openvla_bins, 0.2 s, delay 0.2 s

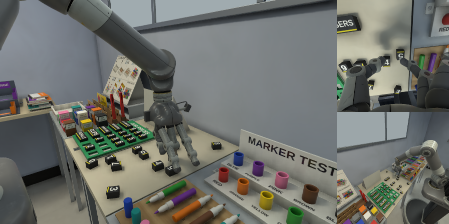R -5 134 670, 6 96 26, 46 20 -87, 38, tips 0 -32 176, 30 125 157, 0 30 178, -30 124 157. Base. Camera 1253, -3 -95 -32

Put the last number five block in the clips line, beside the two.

130 133 127 128 125 127 64 128 128 128 128 128 128 128 128 128 128 128 128 128 128 128
